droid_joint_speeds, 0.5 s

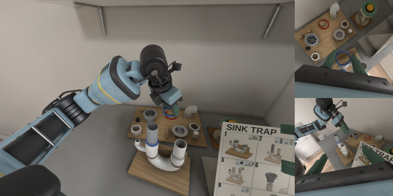R joints 71 48 -19 125 -78 69 -12, 442 -138 341, 23 89 -40, 96 -27 -4, 110. L joints 100 31 -53 106 -111 101 32, 548 127 263, 36 -21 -91, -52 -85 -1, 47. Torso joints 420. Base. Camera 186 41 548, 75 38 -55, 45 -89 0

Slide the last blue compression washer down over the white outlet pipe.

[0.01, 0.00, 0.00, 0.00, 0.00, 0.00, 0.01, 0.00, 0.46, -0.15, -0.66, 0.35, 0.10, -0.06, 1.35, 0.61, -0.002, 0.000, 0.000, 0.000]
